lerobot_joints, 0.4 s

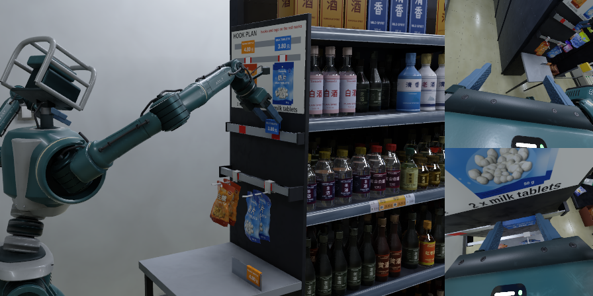R joints 128 33 -107 61 96 -69 -153, 670 -267 522, 70 1 -71, 1 -100 -1, 69. L joints 107 133 -53 112 -39 91 -11, 184 466 484, 76 -43 -49, -32 -90 29, 110. Torso joints 387. Base. Camera -232 -1504 649, 50 85 -15, 86 -50 0
{"right_j1.pos": 127.9, "right_j2.pos": 33.3, "right_j3.pos": -107.0, "right_j4.pos": 61.2, "right_j5.pos": 95.8, "right_j6.pos": -68.8, "right_j7.pos": -152.7, "right_grip.pos": 63, "left_j1.pos": 107.2, "left_j2.pos": 133.2, "left_j3.pos": -53.3, "left_j4.pos": 111.9, "left_j5.pos": -39.4, "left_j6.pos": 91.0, "left_j7.pos": -10.5, "left_grip.pos": 100, "t1.pos": 387.1, "forward.pos": 0.0, "left.pos": 0.0, "turn_left.pos": 0.0}

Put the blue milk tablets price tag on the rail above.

{"right_j1.pos": 127.4, "right_j2.pos": 32.6, "right_j3.pos": -106.8, "right_j4.pos": 60.0, "right_j5.pos": 95.7, "right_j6.pos": -68.5, "right_j7.pos": -153.2, "right_grip.pos": 59, "left_j1.pos": 107.2, "left_j2.pos": 133.1, "left_j3.pos": -53.3, "left_j4.pos": 111.9, "left_j5.pos": -39.4, "left_j6.pos": 91.0, "left_j7.pos": -10.6, "left_grip.pos": 100, "t1.pos": 387.1, "forward.pos": -0.1, "left.pos": -0.1, "turn_left.pos": 0.0}
